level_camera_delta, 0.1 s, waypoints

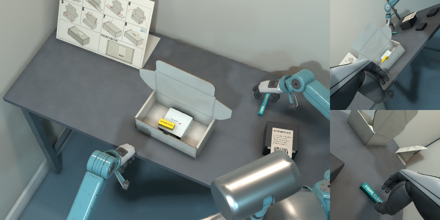R 375 1609 1040, 5 99 13, -92 0 39, 38, tips 15 20 124, 21 73 125, 4 73 125. L -153 1484 697, -8 100 4, -51 0 -86, 26, tips 15 -26 124, 21 -67 125, 4 -67 125. Base. Camera 2454, -1 85 52, 100 1 0

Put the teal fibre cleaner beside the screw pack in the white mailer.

R500513500500501500499t499500500i500500500m500500500 L500500500500500500501t500500500i500500500m500500500 B500500500
